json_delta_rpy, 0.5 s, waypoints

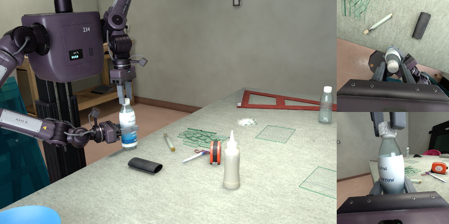R 391 -1 90, 42 91 0, 91 -42 0, 48. L 384 -18 205, 1 0 -100, 24 -97 1, 42. Camera 1279 -873 552, -60 74 -32, 79 61 -5

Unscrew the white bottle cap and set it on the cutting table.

{"right": {"position": {"x": 0.1, "y": 0.3, "z": -0.5}, "rotation": {"roll": -0.2, "pitch": -0.2, "yaw": 0.0}, "grip": 0.40}, "left": {"position": {"x": 0.1, "y": -0.4, "z": 0.4}, "rotation": {"roll": 0.1, "pitch": 0.1, "yaw": 2.0}, "grip": 0.00}}
